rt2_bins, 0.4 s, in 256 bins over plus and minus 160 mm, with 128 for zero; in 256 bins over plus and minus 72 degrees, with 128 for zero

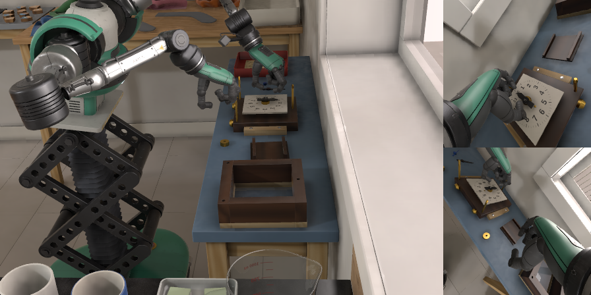R 423 -236 992, 0 0 -100, 91 42 0, 20, tips 16 23 106, 17 71 108, 6 44 74, -10 40 66, -21 39 60. L 545 -4 935, 0 1 -100, -85 52 0, 19, tips 17 -23 106, 17 -70 108, 7 -43 74, -10 -40 66, -21 -39 59. Base. Camera 562 -1502 1552, -10 88 -47, 99 8 -7

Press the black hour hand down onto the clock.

0 128 128 128 128 128 128 202 128 128 128 128 128 128 128 128 128 128 128 128 128 128 128 123 131 117 128 128 169 205 128 128 128 128 128 128 128 128 128 128 128 128 128 128 128 128 128 128
